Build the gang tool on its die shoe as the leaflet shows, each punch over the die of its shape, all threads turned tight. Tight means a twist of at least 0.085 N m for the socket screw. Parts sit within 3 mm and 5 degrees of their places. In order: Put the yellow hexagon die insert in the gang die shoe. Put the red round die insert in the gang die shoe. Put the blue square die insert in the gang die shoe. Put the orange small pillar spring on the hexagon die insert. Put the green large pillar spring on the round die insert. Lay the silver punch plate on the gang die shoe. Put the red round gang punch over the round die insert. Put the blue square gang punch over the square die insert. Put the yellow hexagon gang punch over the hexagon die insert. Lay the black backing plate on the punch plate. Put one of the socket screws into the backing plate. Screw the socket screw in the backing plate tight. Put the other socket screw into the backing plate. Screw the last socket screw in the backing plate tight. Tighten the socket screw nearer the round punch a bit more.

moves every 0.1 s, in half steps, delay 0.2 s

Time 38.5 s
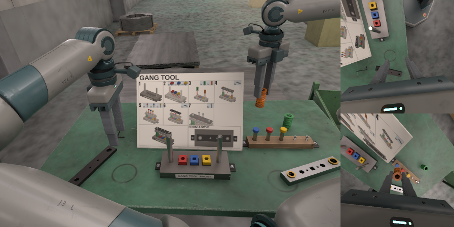C533 R566602421501600500589499546030e646528392 L452604380500600500491500400057e418555305

R391500418499496502500e403480489
R398502424e405484487
R408504432e412488487
R420504440499498502500e423494486
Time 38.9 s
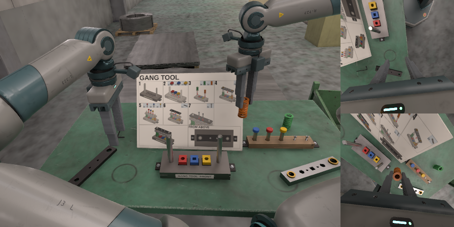C533 R547602407501600500588499548030e629524389 L452604380500600500491500400057e418555305

R432506448e432498489
R446510458e444502493
R461514469e455504496
R478518483e472506502
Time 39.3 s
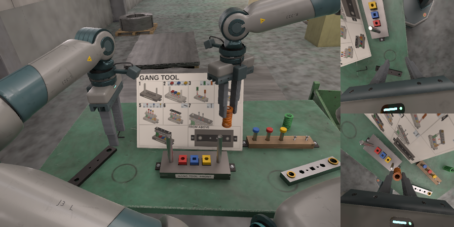C533 R534604398501600500587499549030e617522387 L452604380500600500491500400057e418555305

R490520491e484508505
R499516496e491508508
R503512497e494506506
R503506499e496504505
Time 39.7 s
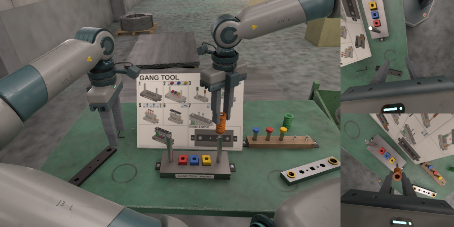C533 R530607396500600500587500549030e614523387 L452604380500600500491500400057e418555305

R503502499e497504503
Re497504503
hold
hold
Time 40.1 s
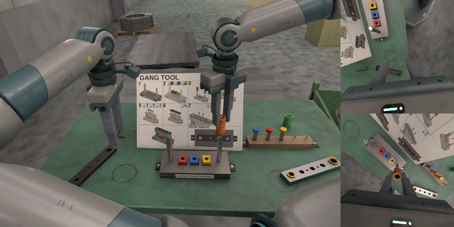C533 R530608396500600500587500549030e614523387 L452604380500600500491500400057e418555305

hold
hold
R504498499
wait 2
R503500499
R503504497
R503510497
R504512499
R504512499
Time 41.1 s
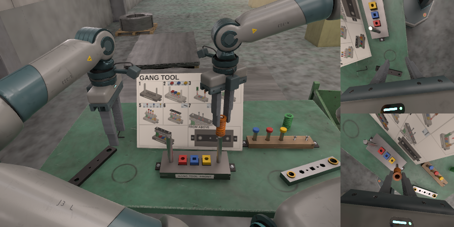C533 R531609396500600500587500549030e614524388 L452604380500600500491500400057e418555305

R503512499
R503510499
R503510497
R503508499
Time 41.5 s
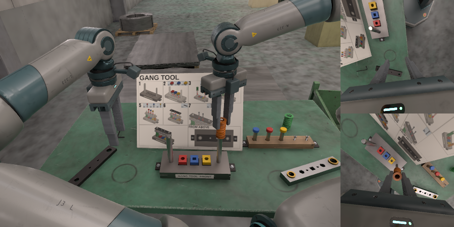C533 R531611396500600500587500549030e613524388 L452604380500600500491500400057e418555305

hold
hold
hold
R503512499
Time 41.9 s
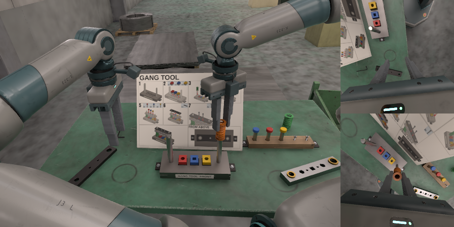C533 R531613396500600500587500549030e613525389 L452604380500600500491500400057e418555305

R503528499
R504550499
R503564499
R504574499e480522519
R503576499e478522518
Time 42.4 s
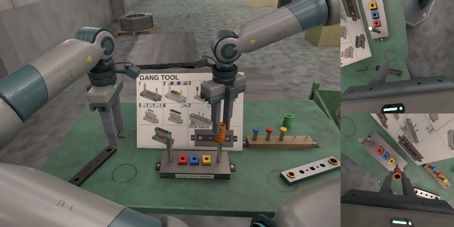C533 R531618396500600500587500549030e612527391 L452604380500600500491500400057e418555305

R503572499e478524518
R504564499e478522516
R504552499
R503542499
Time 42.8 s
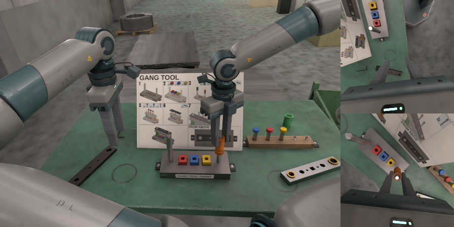C533 R531632396500600500587500549030e608530394 L452604380500600500491500400057e418555305

R504530499
R504520499
hold
hold
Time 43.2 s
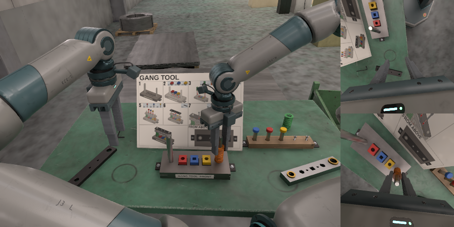C533 R531639396500600500587500549030e606532395 L452604380500600500491500400057e418555305

R504500499
hold
hold
R503498499
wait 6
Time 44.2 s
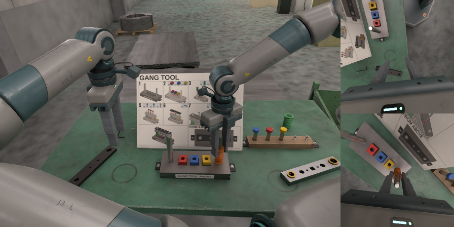C533 R531640396500600500587500549030e606533395 L452604380500600500491500400057e418555305

hold
R503498499500500500513
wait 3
R503494499
R503480499
R503458499
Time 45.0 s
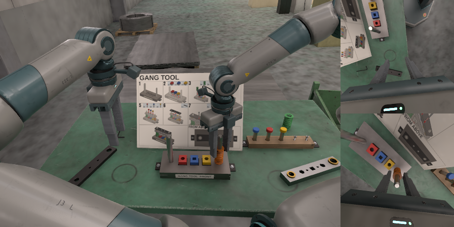C533 R531640396500600500587500549043e606533395 L452604380500600500491500400057e418555305

R503428499
R503402497
R503380497
R506368500
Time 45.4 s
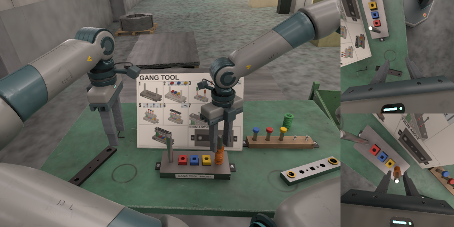C533 R531630396500600500587500549043e609529393 L452604380500600500491500400057e418555305

R518366510
R536380526500500500503e546474481
R565416547e564488497
R588454567e578504512
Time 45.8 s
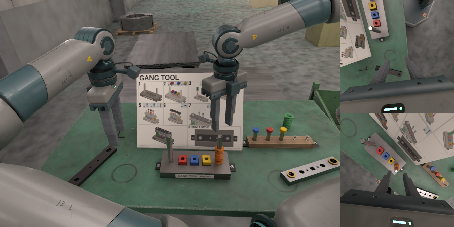C533 R533607398500600500587500549046e616524388 L452604380500600500491500400057e418555305

R603492578e586520527
R608516584e589530532
R608528584e587534531
R608532584500500500504e585538529
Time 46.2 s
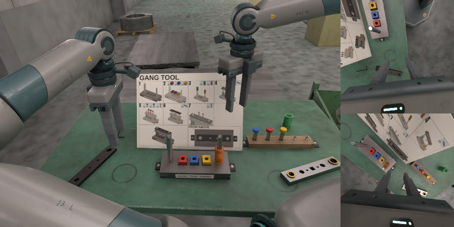C533 R549603410500600500587500549046e632525391 L452604380500600500491500400057e418555305

R609532582
R609532582
R609532582
R608532584501500498503
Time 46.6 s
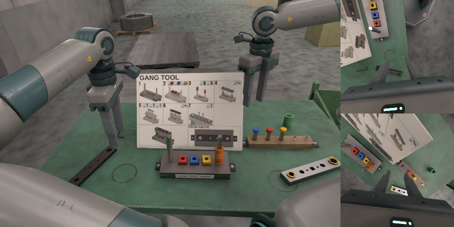C533 R567609424499600499587501549050e647532395 L452604380500600500491500400057e418555305

R609532582e567542514
R609532582e562542511
R608532584e560542510
R608532584503500499503e555546511
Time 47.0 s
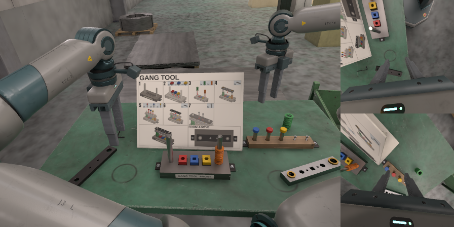C533 R585615439500600499587501549053e660540398 L452604380500600500491500400057e418555305

R608532584e552552514
R608532584e553566519
R609532582
R609532582500500500503
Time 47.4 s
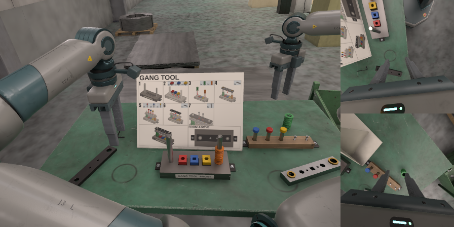C533 R604620453500600500587500549056e670549400 L452604380500600500491500400057e418555305

R607530581
R603530580 L501498498
R596530576
R587528569
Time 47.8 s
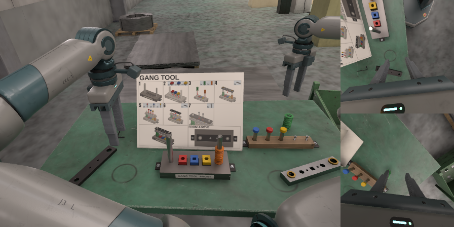C533 R622626468499600499587501549059e677558402 L453604380500600500491500400057e418555305

R578526560
R566524550503500499503e496522511
R553524539
R539524529
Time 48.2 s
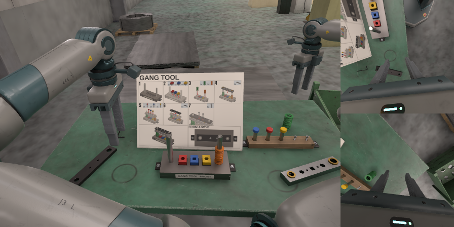C533 R637631479499600499587501549062e678564404 L453604380500600500491500400057e418555305

R526520518
R513516510
hold
hold
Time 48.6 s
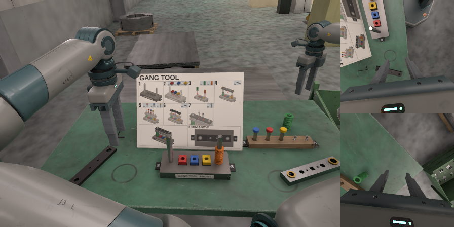C533 R642635483500600499587501549062e678566405 L453604380500600500491500400057e418555305

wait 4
R499498497
hold
hold
hold
B499501500
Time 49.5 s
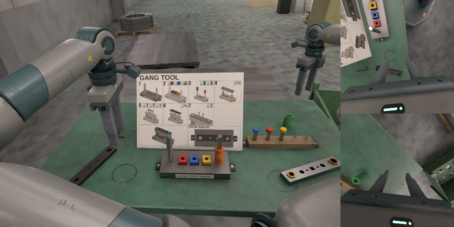C533 R642636483500600500587500549062e678567405 L453604380500600500491500400057e418555305

B494507500
B486518500
B477530501
B470539501
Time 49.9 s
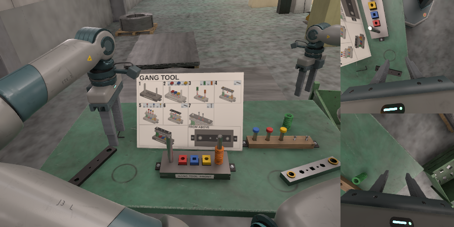C533 R640637481499600499587501549062e675567402 L451604378500600499491499400057e415555301

R492490491 B466545501
B465547501
B466544501
B470538501
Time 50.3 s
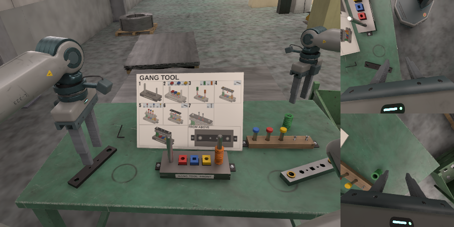C533 R624635461500600500587500549062e660566384 L435604357500600500491500400057e400555282

B477530501
B486519501
B494508500
hold
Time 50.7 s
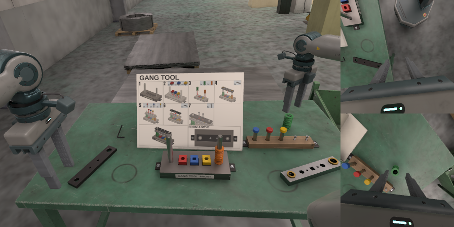C533 R612635448500600500587500549062e649567371 L424604344500600500491500400057e390555269

hold
hold
hold
hold
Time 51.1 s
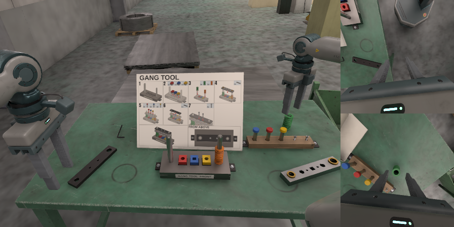C533 R613636449500600500587500549062e649567371 L425604345500600500491500400057e390555269

hold
hold
hold
hold
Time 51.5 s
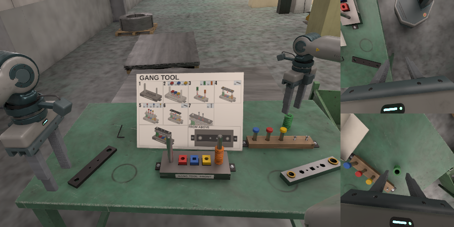C533 R613636448500600500587500549062e649567371 L424604344500600500491500400057e390555269

hold
R501510498
R501524498
R501538498
R501544498
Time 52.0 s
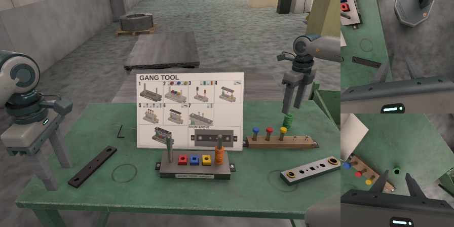C533 R613637448500600500587500549062e650567371 L424604344500600500491500400057e390555269

R501542498e506534508
R499536497e508538509
R499526497e504528508
R501518498
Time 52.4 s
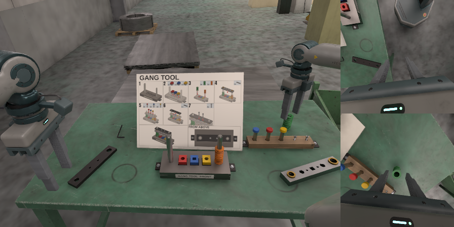C533 R613644448500600500587500549062e651572372 L424604344500600500491500400057e390555269

R501510498
hold
hold
hold
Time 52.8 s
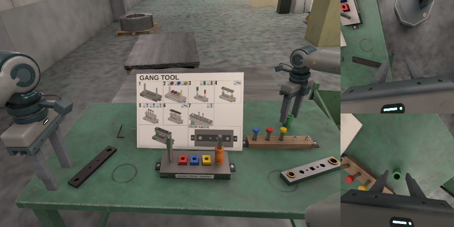C533 R613647448500600500587500549062e652574372 L424604344500600500491500400057e390555269

R501498498500500500460
R501498498500500500460
R501498498500500500460
R501498498500500500467
hold
